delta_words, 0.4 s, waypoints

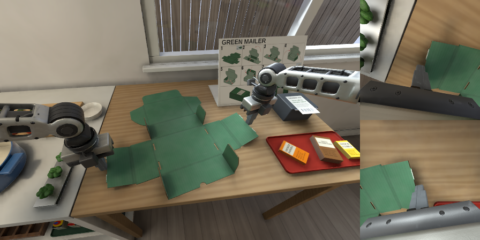R 285 433 412, 1 100 1, 94 -2 34, 0. L -245 433 216, -1 100 -1, 94 1 35, 0. Base. Head -7 46. Camera 473, 0 72 70, 100 0 0

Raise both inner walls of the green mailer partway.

R left 35 up 36 near 12 tipleft 1 open 1 L right 33 up 37 away 12 tipright 1 B500500500
